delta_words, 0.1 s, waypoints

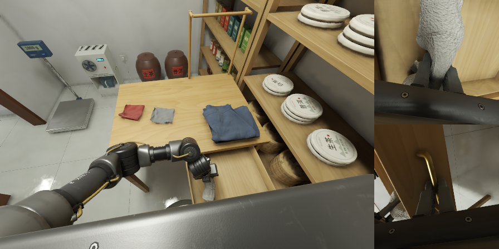R 250 789 23, -12 54 83, 10 84 -53, 8. L 113 728 194, 32 95 5, 94 -32 8, 19. Base. Head -9 54. Camera 1503, 0 81 58, 100 0 0

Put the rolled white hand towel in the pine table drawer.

R right 0 tipnear 1 tipleft 1 close 8 L right 5 down 15 tipaway 0 close 2 B500500500 E499500
